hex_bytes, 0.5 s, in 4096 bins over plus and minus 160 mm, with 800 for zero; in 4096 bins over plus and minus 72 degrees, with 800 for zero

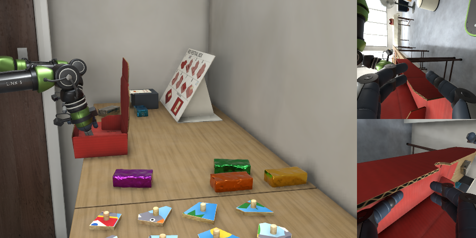R -276 356 1134, 11 71 70, -31 -64 70, 46, tips 0 -32 145, 12 32 147, -12 32 147. L -401 336 1293, 9 34 -94, -3 94 34, 31, tips 0 25 146, 12 -23 146, -12 -24 146. Base. Camera 394, 0 26 97, 100 0 0

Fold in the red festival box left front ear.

80080080080080080069E8007ED7F88008008008008008007C07FC80F8007E57F6BEC800800800800800800800800800800800800
